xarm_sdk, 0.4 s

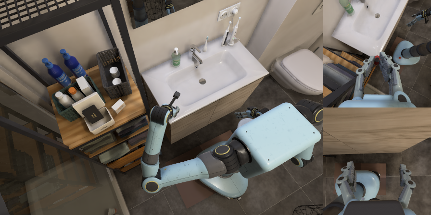R 278 -239 713, 50 0 -86, 1 -100 0, 104. L 371 320 1192, 32 -45 -83, -90 -43 -12, 12. Camera 19 517 2094, 39 -15 -91, -46 -89 -5
right.set_servo_cartesian([278.2, -238.6, 713.3, 179.9, -30.2, 0.5])
right.set_gripper_position(850)
left.set_servo_cartesian([370.6, 320.2, 1192.0, -172.1, -32.9, -68.8])
left.set_gripper_position(101)

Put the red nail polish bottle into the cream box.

right.set_servo_cartesian([278.1, -238.7, 713.4, 179.8, -30.2, 0.4])
left.set_servo_cartesian([346.3, 389.4, 1267.4, -175.7, -34.0, -55.1])
left.set_gripper_position(0)
